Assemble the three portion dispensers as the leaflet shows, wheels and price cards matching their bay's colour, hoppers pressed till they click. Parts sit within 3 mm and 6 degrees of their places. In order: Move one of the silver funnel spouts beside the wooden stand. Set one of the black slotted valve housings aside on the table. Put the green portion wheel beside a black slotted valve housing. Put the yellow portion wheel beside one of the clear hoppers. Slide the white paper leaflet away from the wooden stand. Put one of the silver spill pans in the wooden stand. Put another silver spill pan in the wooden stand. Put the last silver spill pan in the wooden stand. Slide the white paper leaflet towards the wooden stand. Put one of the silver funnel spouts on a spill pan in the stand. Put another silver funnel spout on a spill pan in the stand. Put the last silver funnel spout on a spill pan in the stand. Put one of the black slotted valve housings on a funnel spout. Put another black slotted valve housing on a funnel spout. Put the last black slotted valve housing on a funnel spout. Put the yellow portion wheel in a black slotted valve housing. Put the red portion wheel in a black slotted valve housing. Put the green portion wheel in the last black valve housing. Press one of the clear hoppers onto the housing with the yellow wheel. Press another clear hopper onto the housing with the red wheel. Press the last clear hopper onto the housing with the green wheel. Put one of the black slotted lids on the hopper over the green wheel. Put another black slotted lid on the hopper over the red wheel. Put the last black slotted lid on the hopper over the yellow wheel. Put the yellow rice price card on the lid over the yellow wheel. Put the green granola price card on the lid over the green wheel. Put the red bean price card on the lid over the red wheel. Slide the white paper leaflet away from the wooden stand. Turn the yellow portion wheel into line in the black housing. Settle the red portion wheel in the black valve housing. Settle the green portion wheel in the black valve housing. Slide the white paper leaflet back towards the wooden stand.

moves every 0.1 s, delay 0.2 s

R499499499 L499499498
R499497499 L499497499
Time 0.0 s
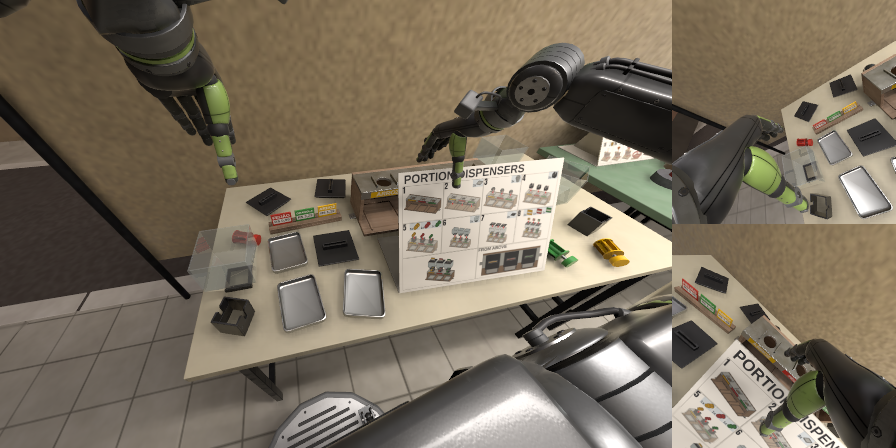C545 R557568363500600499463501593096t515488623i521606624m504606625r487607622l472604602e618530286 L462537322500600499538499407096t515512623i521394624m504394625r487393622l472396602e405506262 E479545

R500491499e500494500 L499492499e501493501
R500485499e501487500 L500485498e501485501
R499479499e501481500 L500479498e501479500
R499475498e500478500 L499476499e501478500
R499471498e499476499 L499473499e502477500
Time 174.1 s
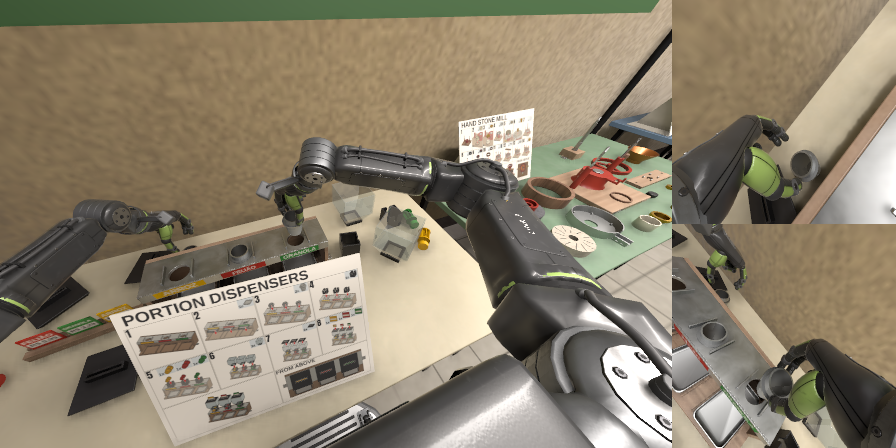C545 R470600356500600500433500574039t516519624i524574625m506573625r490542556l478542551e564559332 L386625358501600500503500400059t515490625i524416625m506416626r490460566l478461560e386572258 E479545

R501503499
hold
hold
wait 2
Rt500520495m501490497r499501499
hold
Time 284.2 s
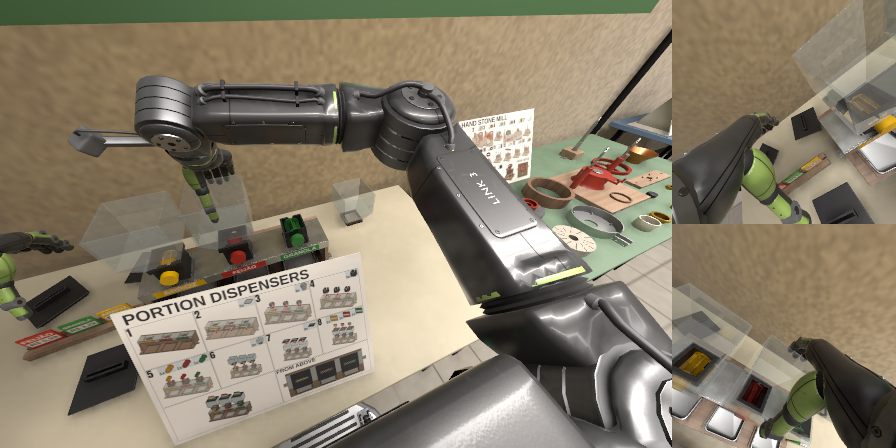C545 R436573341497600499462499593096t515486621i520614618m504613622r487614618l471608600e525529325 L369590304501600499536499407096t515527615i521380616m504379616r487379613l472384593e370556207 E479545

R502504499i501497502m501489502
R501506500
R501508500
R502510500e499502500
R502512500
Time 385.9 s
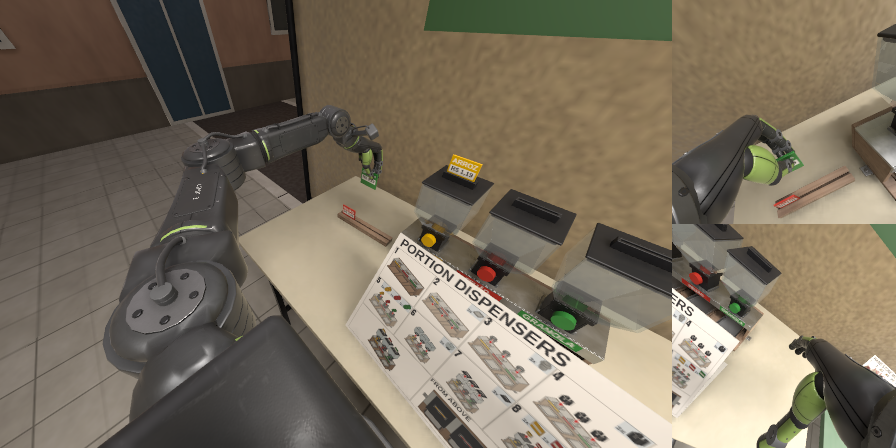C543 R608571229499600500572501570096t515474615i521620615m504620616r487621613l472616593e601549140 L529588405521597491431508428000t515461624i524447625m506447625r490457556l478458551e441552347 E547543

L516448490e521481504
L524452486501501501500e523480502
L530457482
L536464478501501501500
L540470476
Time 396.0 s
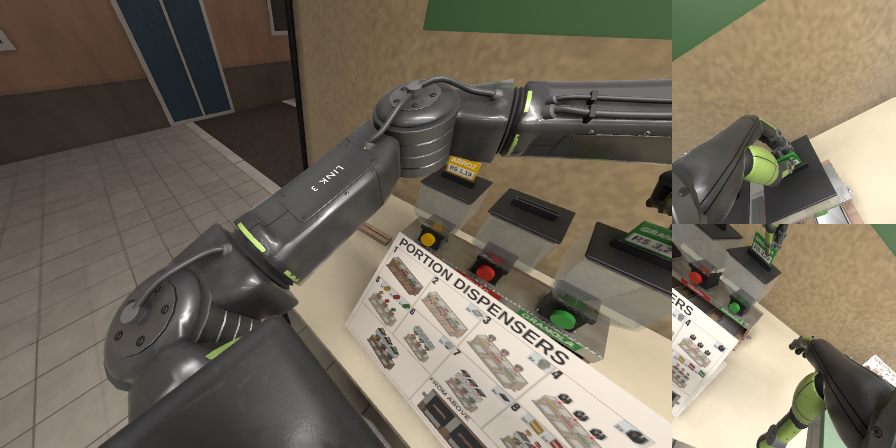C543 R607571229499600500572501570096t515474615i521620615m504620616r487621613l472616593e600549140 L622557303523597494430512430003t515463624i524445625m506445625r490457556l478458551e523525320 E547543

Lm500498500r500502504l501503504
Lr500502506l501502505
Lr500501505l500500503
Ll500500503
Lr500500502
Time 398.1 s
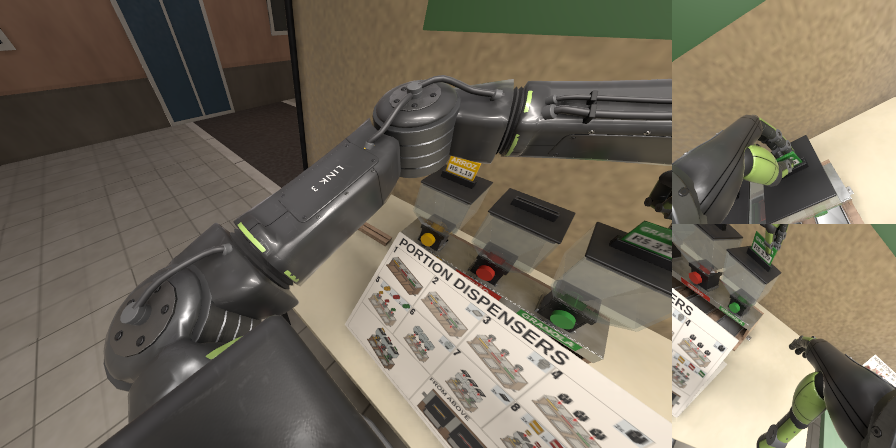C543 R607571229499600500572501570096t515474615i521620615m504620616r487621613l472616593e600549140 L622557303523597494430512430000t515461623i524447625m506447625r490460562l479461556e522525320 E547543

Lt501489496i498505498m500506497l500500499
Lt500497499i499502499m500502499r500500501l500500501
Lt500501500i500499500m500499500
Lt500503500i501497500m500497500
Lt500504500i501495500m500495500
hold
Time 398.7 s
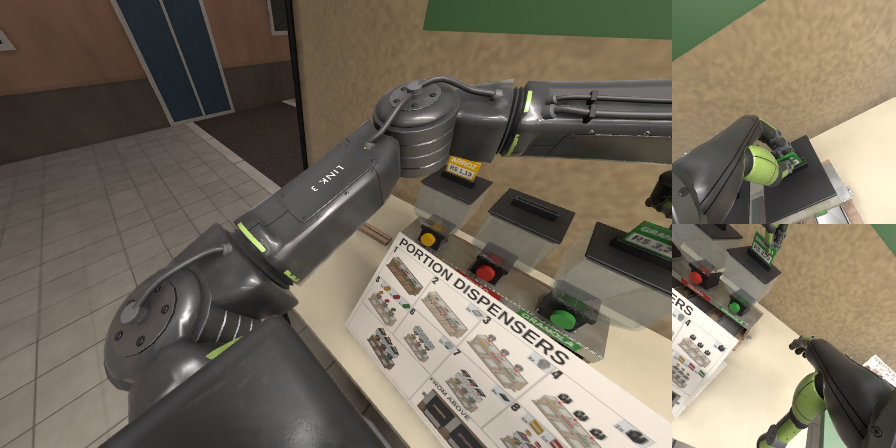C543 R607571229499600500572501570096t515474615i521620615m504620616r487621613l472616593e600549140 L622557303523597494430512430001t515462624i524446625m506446625r490460560l479461555e522525320 E547543

Lt500501500i500496500m500496500r500500502l500500501
Lt500501500r500500503l500500502
Li499498500m500498500r500499503l500500503
Lr500500502l500500502
Lr500500502l500500502
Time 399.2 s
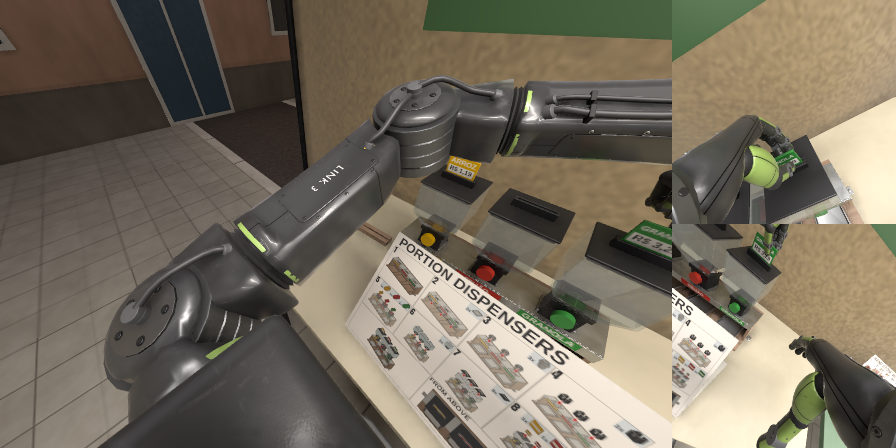C543 R607571229499600500572501570096t515474615i521620615m504620616r487621613l472616593e600549140 L622557303523597494430512430010t515466624i524441625m506440625r490460562l478461556e523525320 E547543

Lt500501500
Lt500501501r500500502
L498497500
L498489500
L497479502
L493470510e495486497
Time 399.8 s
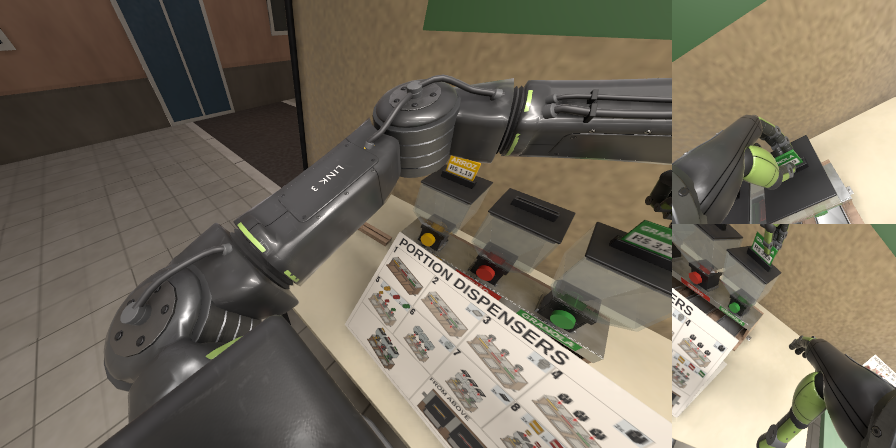C543 R607571229499600500572501570096t515474615i521620615m504620616r487621613l472616593e600549140 L622557303523597494430512430013t515467624i524440625m506439625r491460566l478461559e522525320 E547543

L488469520t500501500i500499500m500499500e489486504
L481478534e482493516
L476490545e476501525
L474495550499500500500e474505527
L474496549e475504524
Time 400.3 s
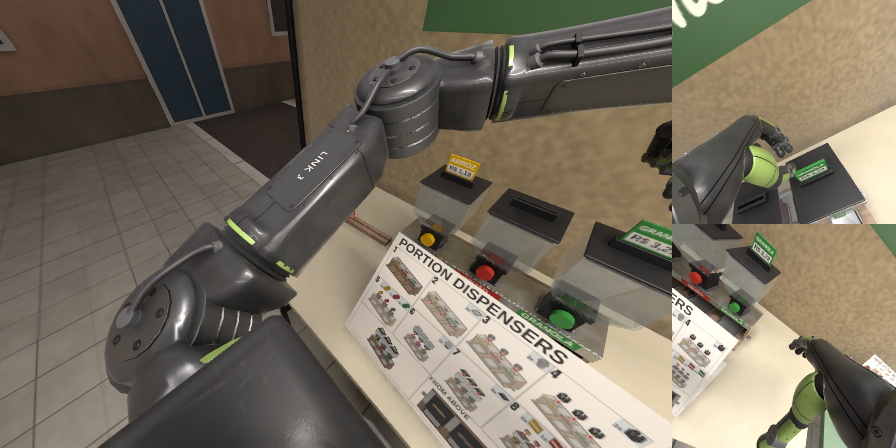C543 R607571229499600500572501570096t515474615i521620615m504620616r487621613l472616593e600549141 L616544315523597494430512430014t515468625i524439625m506438625r491460566l478461559e517520322 E547543

L474496548
L474496546500499500500
L474495547
L473496548
L472499547499500500500e477506514
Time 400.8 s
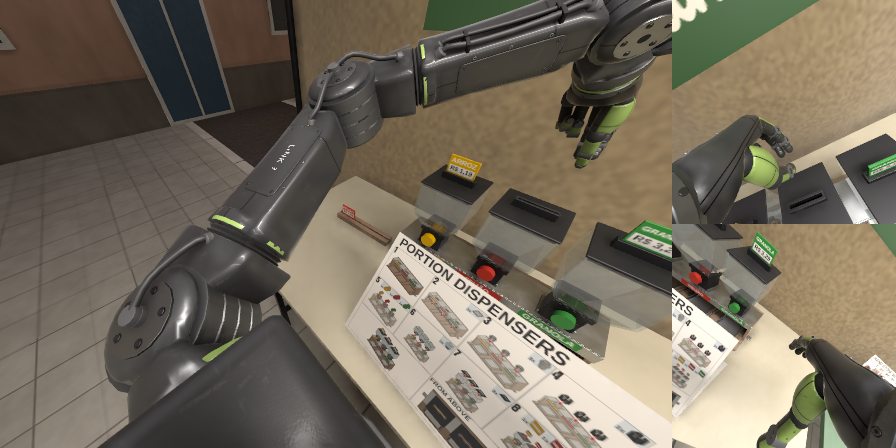C543 R607571228499600500572501570096t515474615i521620615m504620616r487621613l472616593e600549140 L603542341523597493430512430015t515468625i524439625m506438625r491460566l478461559e503523335 E547543

L469501546e475505513
L467502544
L466505542500499500500
L465508541
L463510539
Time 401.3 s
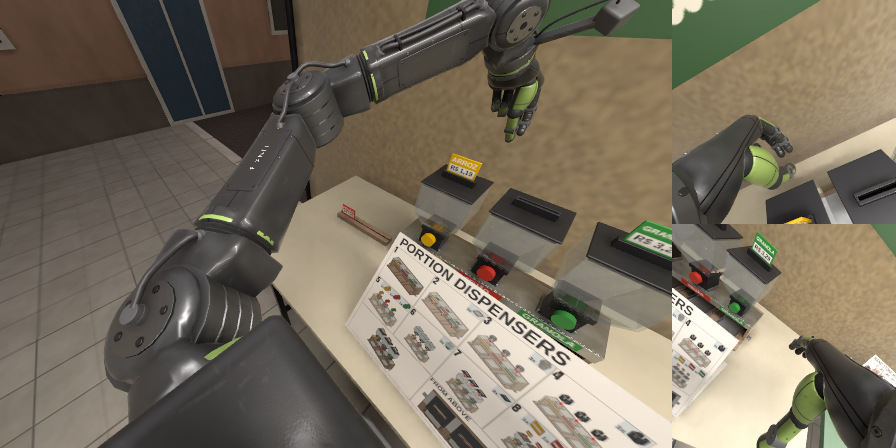C543 R607571228499600500572501570096t515474615i521620615m504620616r487621613l472616593e600549140 L587543366523597492430511429015t515468625i524439625m506438625r491460566l478461559e489526343 E547543

L461512536499500500500
L460514534e471511508
L460517531e469511506
L459519529
L458521527
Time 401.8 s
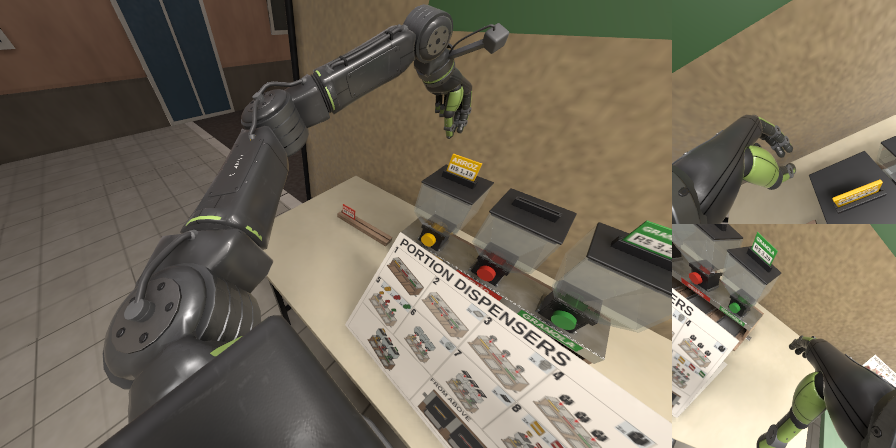C543 R607571228499600500572501570096t515474615i521620615m504620616r487621613l472616593e601549140 L565551388523597492431510429015t515468625i524439625m506438625r491460566l478461559e469535349 E547543

L457521526499499500500
L457522525
L458522524
L458522524
L458522524e477507497
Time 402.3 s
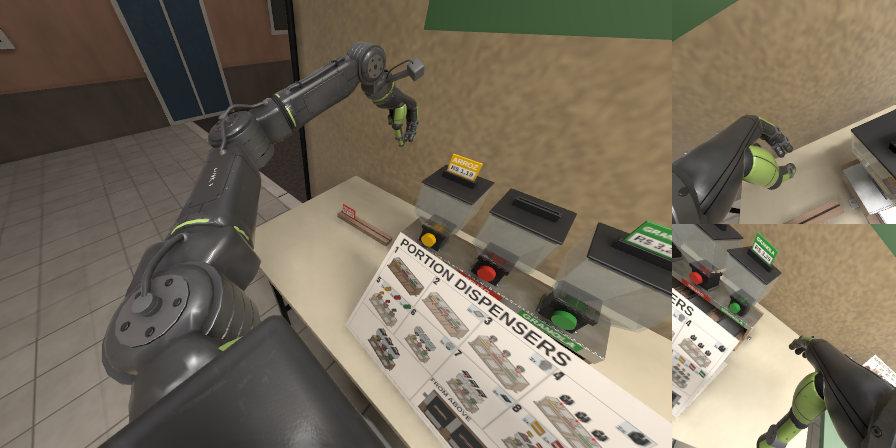C543 R607571228499600500572501570096t515474615i521620615m504620616r487621613l472616593e601549140 L544562401523597491431510428015t515468625i524439625m506438625r491460566l478461559e456542350 E547543

L459523524e481507497
L460525523499499500500
L465533519
L472538516
L481545510500500501500
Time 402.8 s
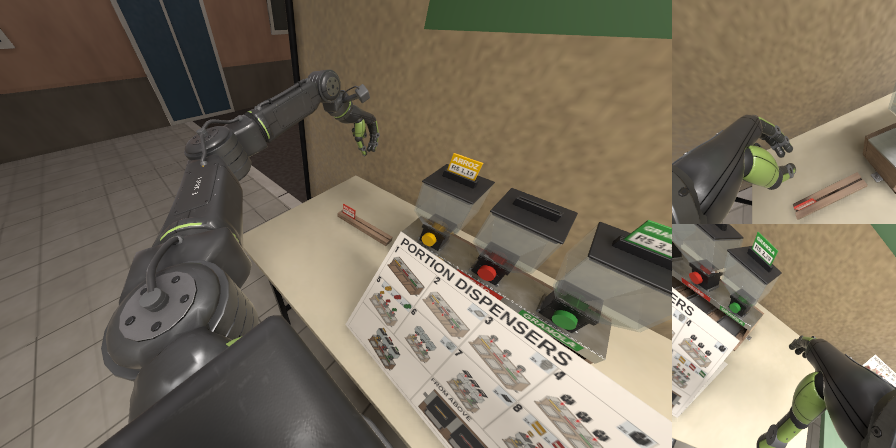C543 R608571228499600499572501570096t515474615i521620615m504620616r487621613l472616593e601549140 L522576414524597490432509428015t515468625i524439625m506438625r491460566l478461559e444548348 E547543

L489550505
L495551501
L498552499e499513499
L500551499
L501546499
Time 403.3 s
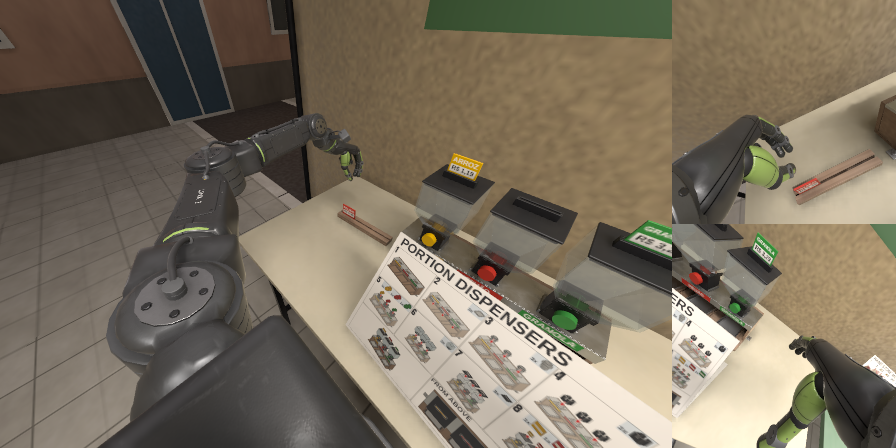C543 R608571228499600499572501570096t515474615i521620615m504620616r487621613l472616593e601549140 L515603418523597490432509428015t515468625i524439625m506438625r491460566l478461559e440557347 E547543

L500537499
L499526499
L500516498
L500508499
hold
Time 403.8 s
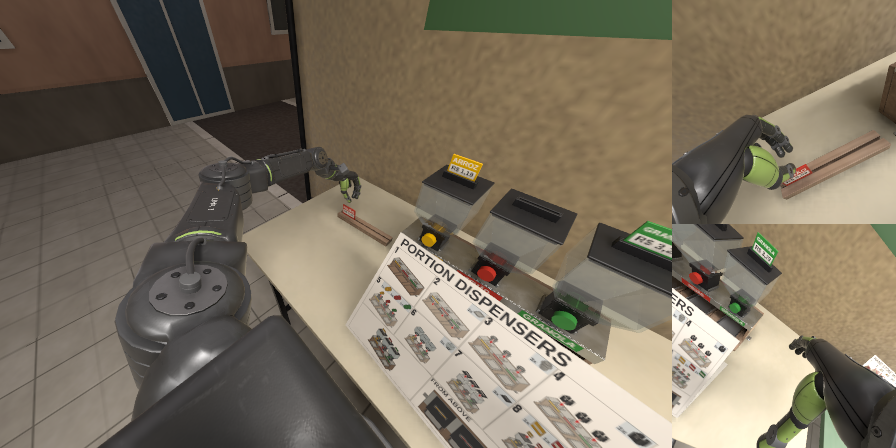C543 R607571228499600499572501570096t515474615i521620615m504620616r487621613l472616593e601549140 L515624418523597490432509428015t515468625i524439625m506438625r491460566l478461559e443565347 E547543

hold
hold
hold
L499499499
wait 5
L501498498
hold
hold
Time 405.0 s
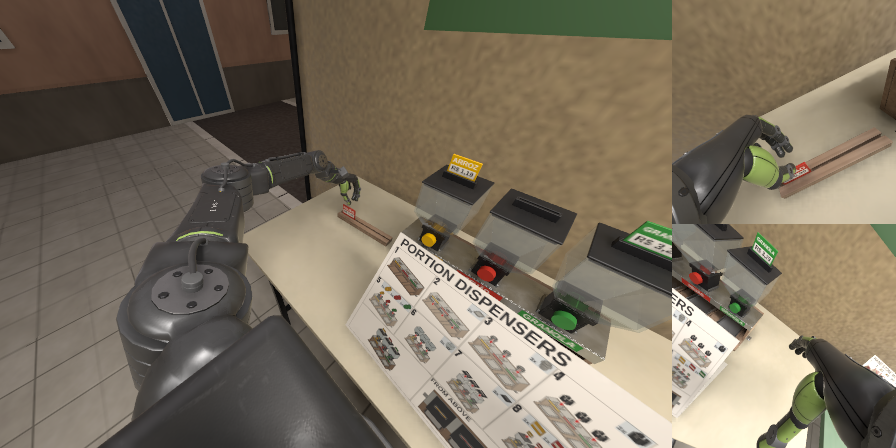C543 R608571228499600499572501570096t515474615i521620615m504620616r487621613l472616593e601549140 L515626418523597490432509427015t515468625i524439625m506438625r491460566l478461559e443566347 E547543

L500500499
L501505498
L501511497499500500500
L501516497
L502519498
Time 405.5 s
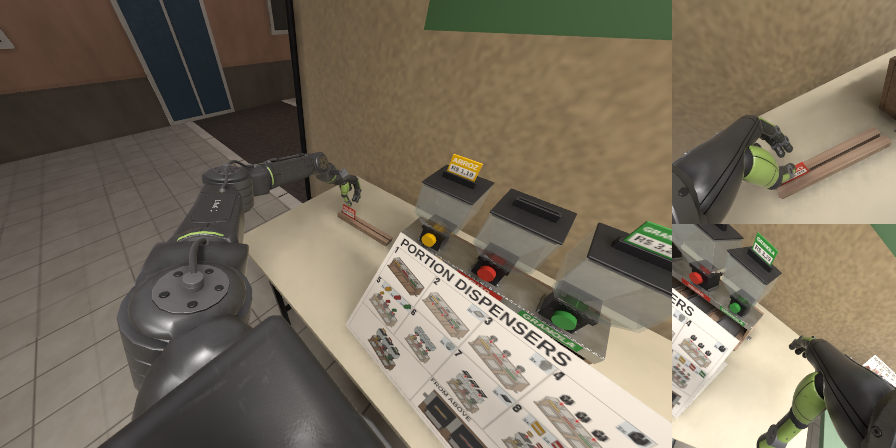C543 R608571229499600499572501570096t515474615i521620615m504620616r487621613l472616593e601549140 L515629418523597489432508427015t515468625i524439625m506438625r491460566l478461559e444567347 E547543

L500519498
L500514499500499500500t500494500i500504500m500505500
L500509499
L500505499t500494500m500505500
Lt500494500i500504500m500505500
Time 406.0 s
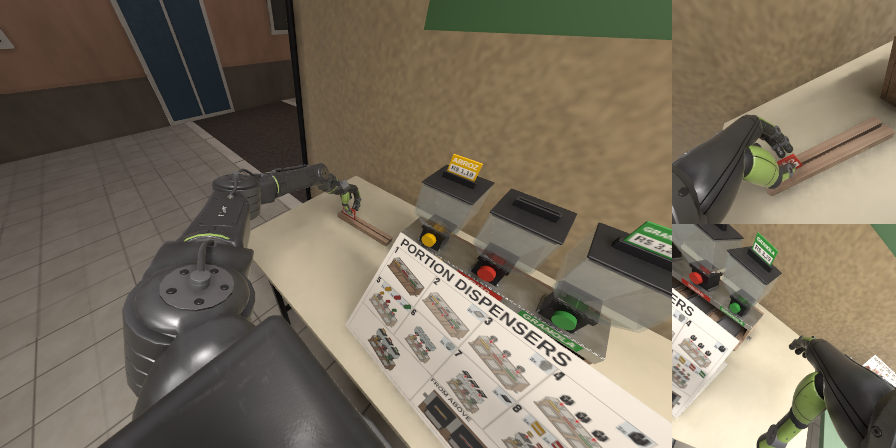C543 R608571228499600499572501570096t515474615i521620615m504620616r487621613l472616593e601549140 L516637417523597489432508427010t515466625i524440625m506440625r491460566l478461559e446571347 E547543

Lt500495500i500504500m500505500
Lm500505500
L499499499t501495499i500501500m500502499
Lt501487495i499503498m499504497r500499498l501500499
Lt502480492i498506497m499507495r500500497l501500497
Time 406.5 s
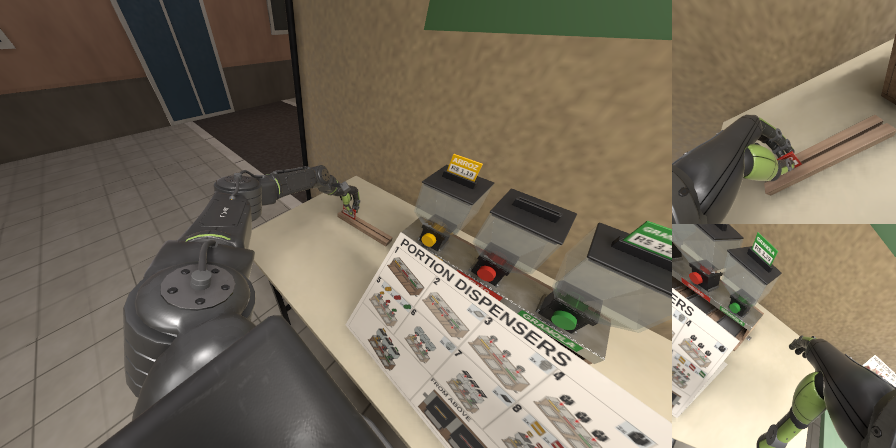C543 R608571228499600499572501570096t515474615i521620615m504620616r487621613l472616593e601549140 L516638417523597489432508427001t515461626i524445625m507446626r491460566l478461559e447572347 E547543

Lt502479492i498508497m499510495
Lt502481492i498509497r499500497
Lr499500497l500500498
Lr500500497l500500498
L500497499r500500497l501499498
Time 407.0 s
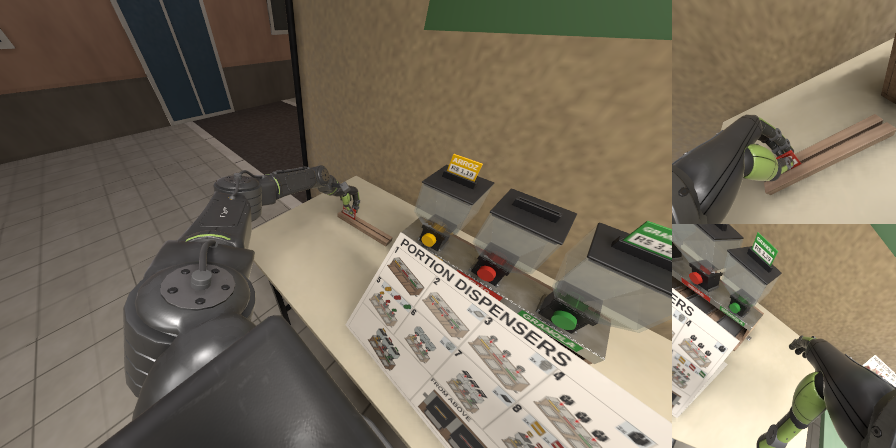C543 R608571228499600499572501570096t515474615i521620615m504620616r487621613l472616593e601549140 L516638417523597489432508427000t515458624i523444625m506445626r490460563l479461556e447572347 E547543

L500489499r500499497l501499498
L500479499
L499466499r500499497l500500498e492481503
L499456499
L499448499501501501500
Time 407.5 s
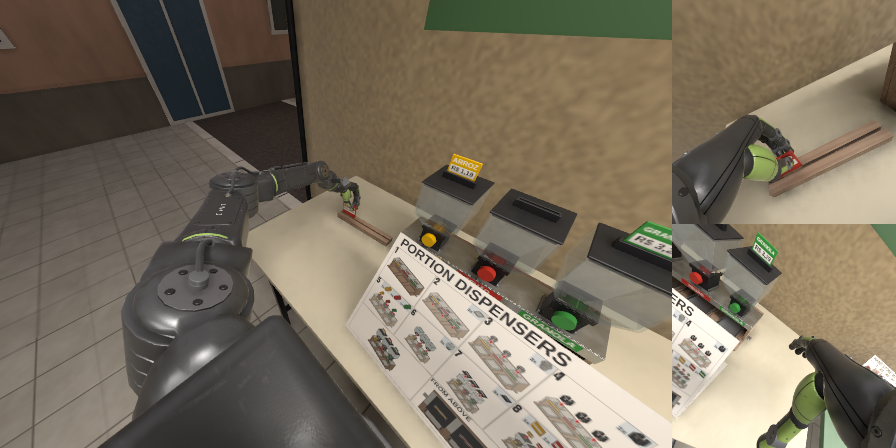C543 R608571228499600499572501570096t515474615i521620615m504620616r487621613l472616593e601549140 L516633417523597489432508427000t515459624i523444625m506445626r490459559l479459553e445570347 E547543

L500447498t502482493r500499499l500499499
L501444499
L502445499501500501500
L506446496r499499499
Re500500499 L511447493501501501500e506482502
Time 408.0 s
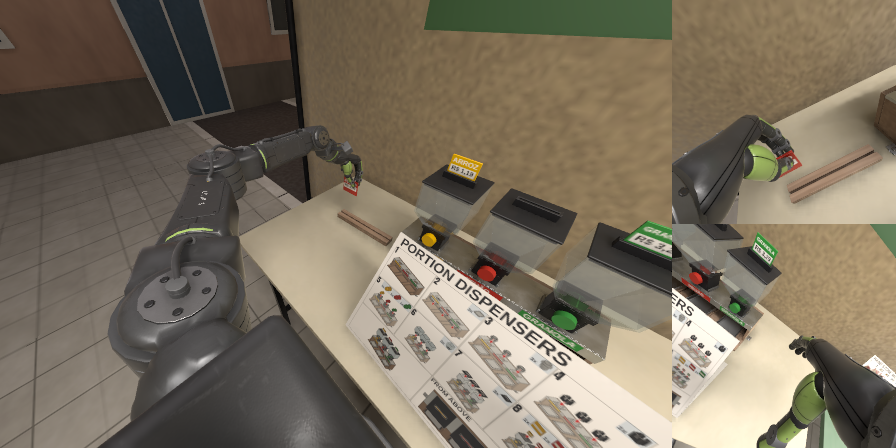C543 R608571228499600499572501570096t515474615i521620615m504620616r487621613l472616593e601549140 L516604417522597490432508428000t515459624i523444625m506445626r490458556l478459551e441559347 E547543

L518449490e510482503
L524452487501501501500e516483505
L530458484e518484504
L535461482501500501500
L538464480501501501500
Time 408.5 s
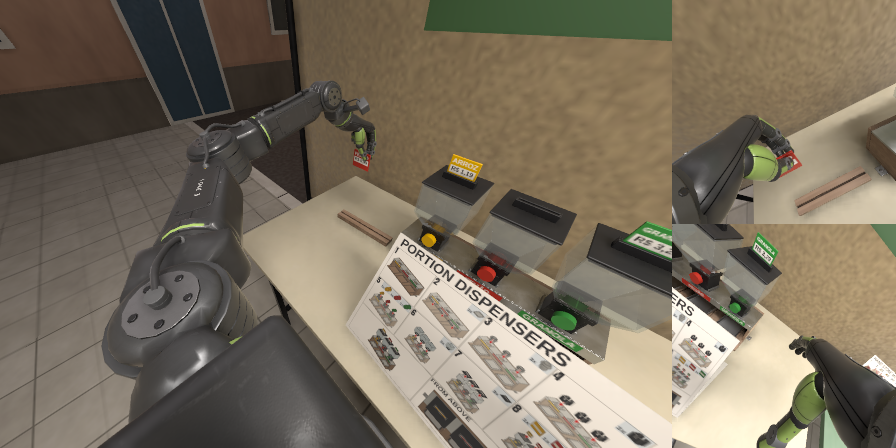C543 R607571228499600499572501570096t515474615i521620615m504620616r487621613l472616593e601549140 L525578413520598492431508429000t515459624i523444625m506445625r490458556l478458551e444550348 E547543

L538467479501501501500
L539467479
L539468479501500501500
L539469478501501501500
L538470477e532479495
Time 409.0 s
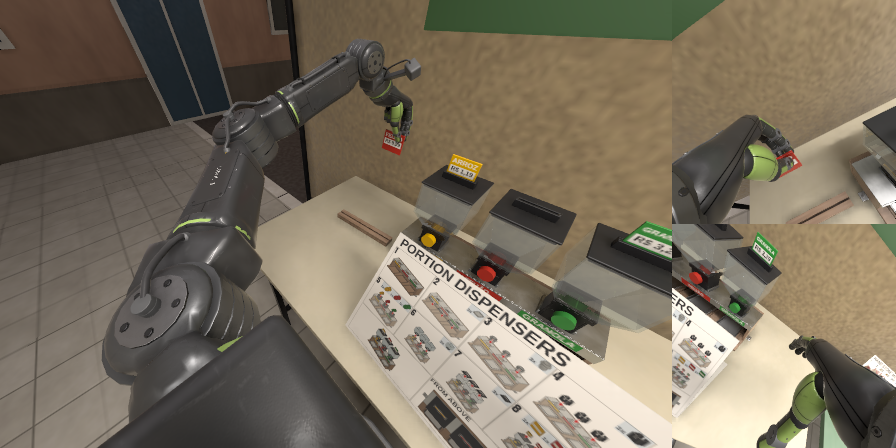C543 R607571228499600499572501570096t515474615i521620615m504620616r487621613l472616593e601549140 L546559403518598493430508429000t515459624i523444625m506445625r490458556l478458551e458541350 E547543

L538471473501501500500
L536474469502500501500
L535477465502500501500
L533481463
L531485459501501500500t501482493r500499500e522484490
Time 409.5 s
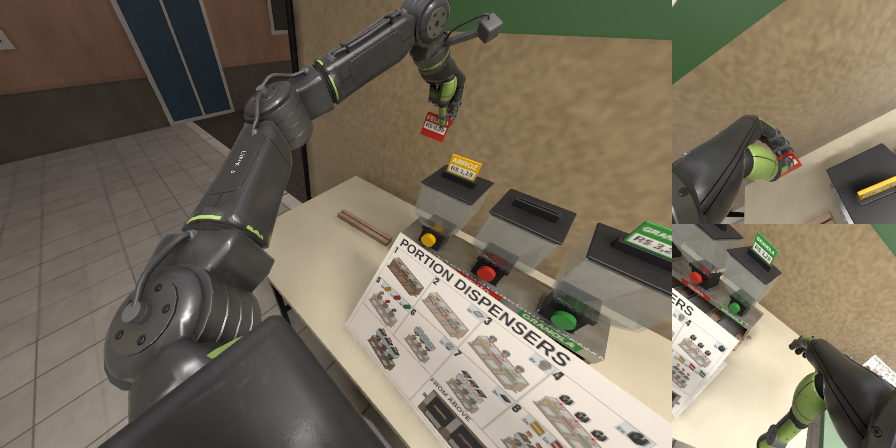C543 R607571228499600499572501570096t515474615i521620615m504620616r487621613l472616593e601549140 L569543386516599495429508430000t515459624i523444625m506445625r490458556l478458551e478529347 E547543

L529487456501501501500
L525491454501501501500
L523494452
L522496451501501500500
L521498450501501501500
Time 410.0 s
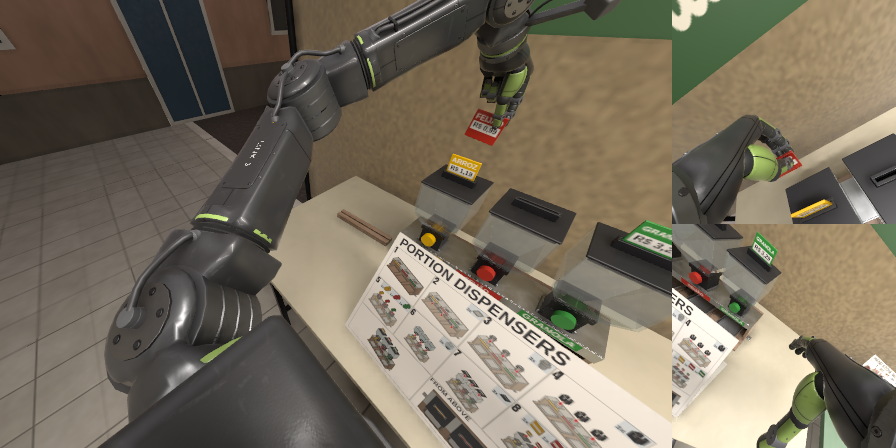C543 R607571228499600500572501570096t515474615i521620615m504620616r487621613l472616593e600549140 L583538365514599497428508431000t514459624i523445625m506446625r490457556l478458551e487523342 E547543

L520499450e520489486
L519501451e520489485
L517510456501501501500
L514520465
L508525478
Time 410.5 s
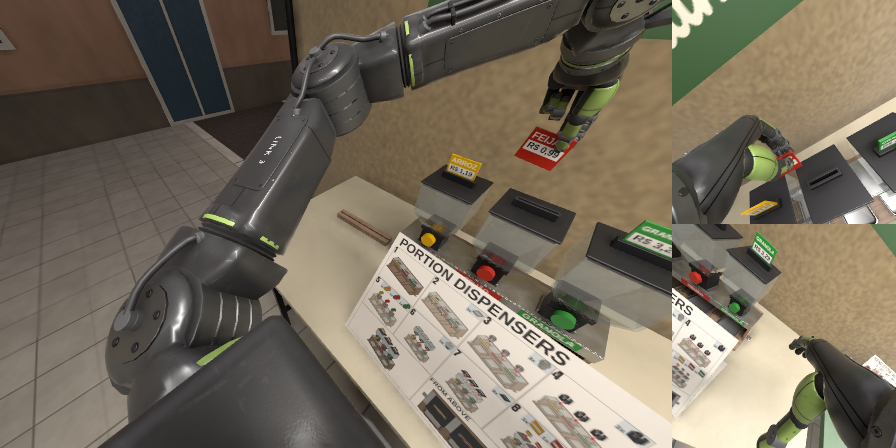C543 R607571228499600500572501570096t515474615i521620615m504620616r487621613l472616593e600549140 L595538338513599498427508432000t514459624i523445625m506446625r490457556l478458551e498518336 E547543

L502523491
L498516498
L498509500
hold
hold
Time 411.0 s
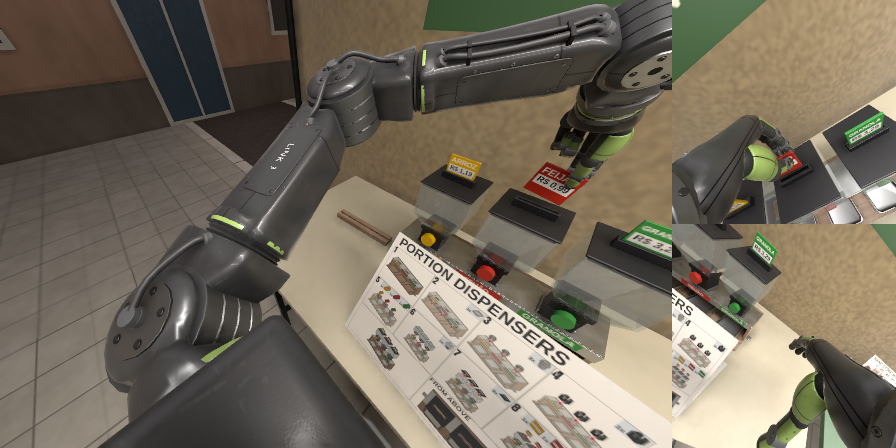C543 R607571229499600499572501570096t515474615i521620615m504620616r487621613l472616593e600549140 L599550330512599499427508432000t514459624i523445625m506446625r490457556l478458551e502522335 E547543

L498499500
hold
hold
hold
hold
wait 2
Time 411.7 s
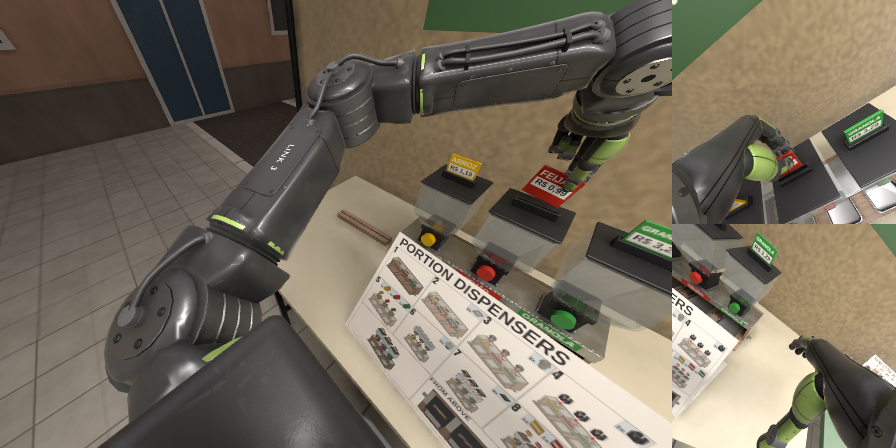C543 R607571229499600500572501570096t515474615i521620615m504620616r487621613l472616593e600549140 L599551330512599498427508432000t514459624i523445625m506446625r490457556l478458551e502523336 E547543

hold
hold
L498499501
L497499501
hold
Lt500483493m499510495
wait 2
L498500499501501499500
L498501497501502498500
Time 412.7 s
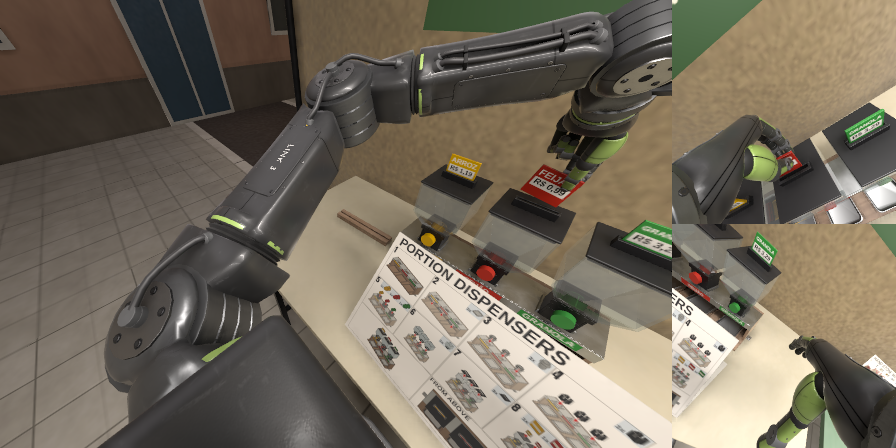C543 R607571229499600500572501570096t515474615i521620615m504620616r487621613l472616593e600549140 L598551330512599498427508432000t514459624i523445625m505446625r490457556l478458551e502523336 E547543

L497502497501502497500
L497502498502502497500
L498503498
L499504499
L500503499
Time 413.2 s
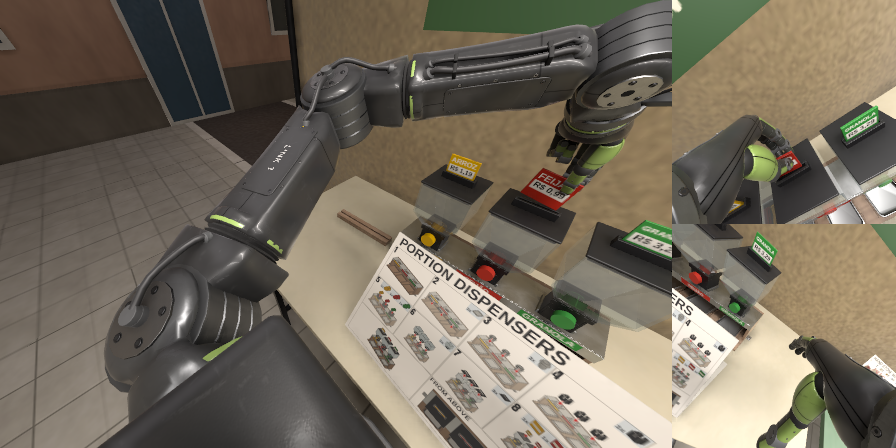C543 R607571229499600500572501570096t515474615i521620615m504620616r487621613l472616593e600549140 L598552329515599501425512435000t514459624i523445625m505446625r490457556l478458551e500524337 E547543

L498499500
hold
hold
hold
hold
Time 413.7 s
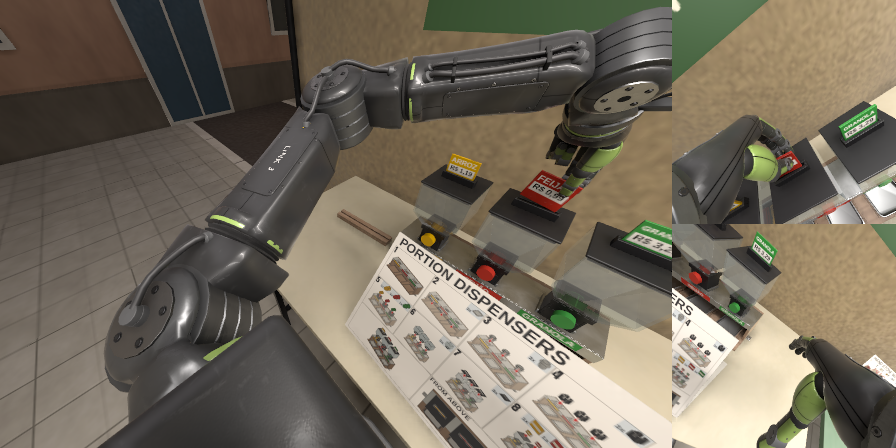C543 R607571229499600500572501570096t515474615i521620615m504620616r487621613l472616593e600549140 L598553329515599501425512435000t514459624i523445625m505446625r490457556l478458551e500524338 E547543

hold
L500497500500499500500
L500496501
L500496500500499500500
hold
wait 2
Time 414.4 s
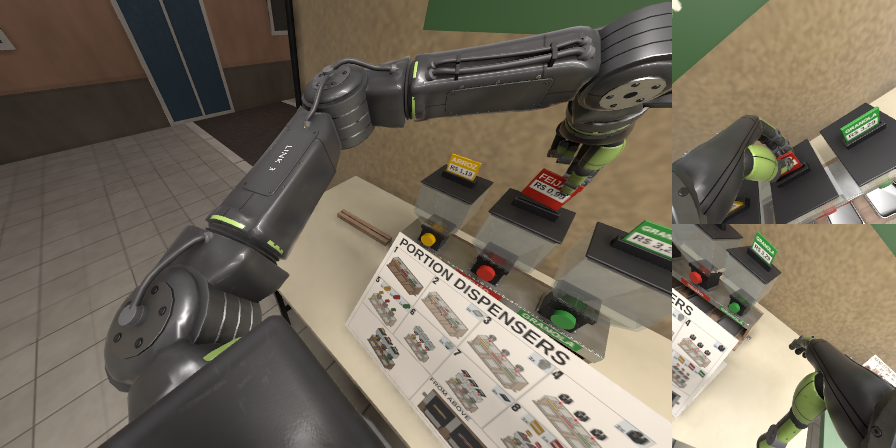C543 R607571229499600500572501570096t515474615i521620615m504620616r487621613l472616593e600549140 L599552329515599501426512434000t514459624i523445625m505446625r490457556l478458551e501524337 E547543

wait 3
L498499501
L498500501499501501500
L498501501
L498503500
L499504499
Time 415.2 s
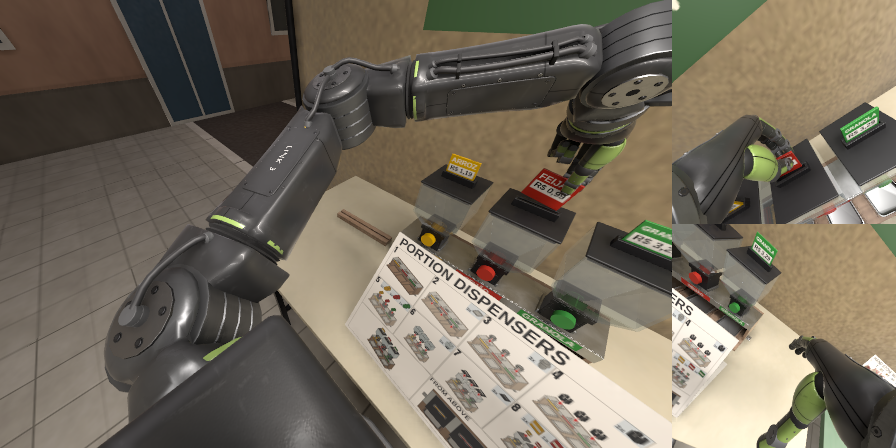C543 R607571229499600500572501570096t515474615i521620615m504620616r487621613l472616593e600549140 L598552329514599500425511434000t514459624i523445625m505446625r490457556l478458551e501524337 E547543

L500503498
L500503498499500499500
L498503500497500497500
L496502503496500496500
L495501504495500496500
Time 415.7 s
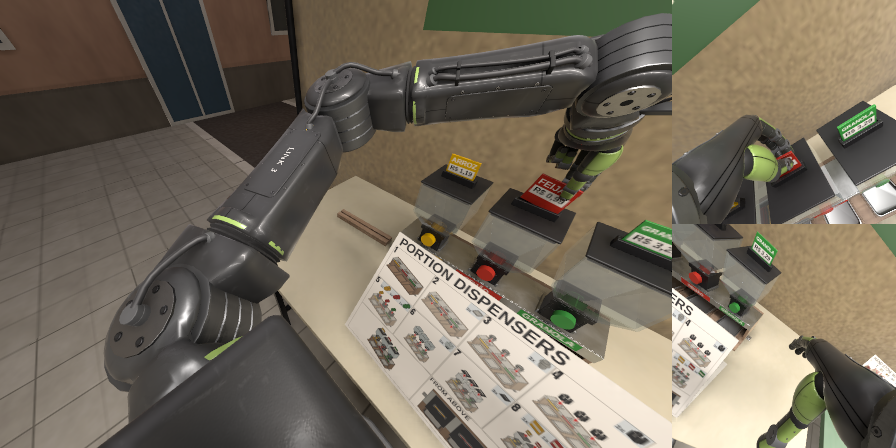C543 R607571229499600500572501570096t515474615i521620615m504620616r487621613l472616593e600549140 L599555329515599499425510434000t514459624i523445625m505446625r490457556l478458551e501525337 E547543

L495501503495500496500
L495501502495500495500
L496502502
L497504501
L499504500499500499500
